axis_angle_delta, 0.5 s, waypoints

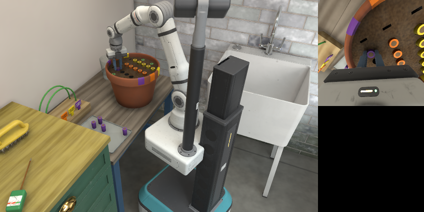R 558 2 228, 1 0 -100, -41 -91 0, 22. Base. Camera -576 920 1046, 52 -60 -61, -75 -67 1

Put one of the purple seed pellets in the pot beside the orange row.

position: 0.0 0.1 0.0; rotation: -0.02 -0.06 -1.00 0.5; gripper: 3.2
base: 0.0 0.0 0.0
